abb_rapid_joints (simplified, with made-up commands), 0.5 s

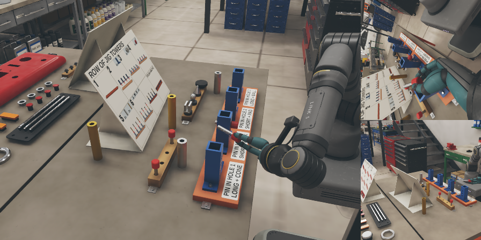R joints -56 33 18 90 -56 107 -90, 343 265 1055, 89 -46 2, -30 -60 -75, 15, tips 13 25 104, 18 52 105, 4 53 105. Torso joints 531. Base. Camera 307 921 1521, 23 -81 -54, -96 -27 0
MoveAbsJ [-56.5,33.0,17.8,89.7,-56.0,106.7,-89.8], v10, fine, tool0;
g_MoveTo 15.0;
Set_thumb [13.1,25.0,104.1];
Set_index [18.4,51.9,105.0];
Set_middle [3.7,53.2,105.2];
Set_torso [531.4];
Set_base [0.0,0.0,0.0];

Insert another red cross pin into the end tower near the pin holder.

MoveAbsJ [-60.2,30.8,21.1,105.0,-62.4,105.4,-98.8], v150, fine, tool0;
g_MoveTo 0.6;
Set_thumb [15.9,37.0,100.1];
Set_index [16.9,43.6,103.1];
Set_middle [3.9,49.0,103.8];
Set_base [0.3,0.2,0.0];
